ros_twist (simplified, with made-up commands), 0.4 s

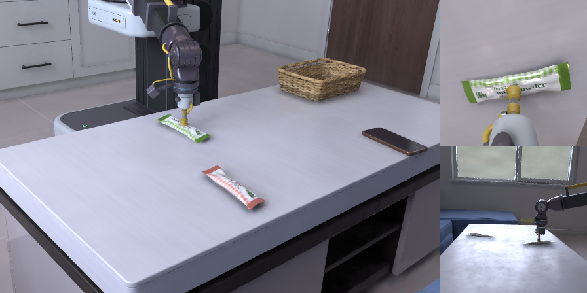R 259 628 15, 0 0 -100, 3 -100 0, 40. Camera 1067 1657 528, -62 -68 -40, -75 66 5

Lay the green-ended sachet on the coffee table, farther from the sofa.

twist: {linear: {x: 0.007, y: 0.025, z: 0.094}, angular: {x: 0.53, y: -0.17, z: 0.00}}
gripper: {position: 0.040}
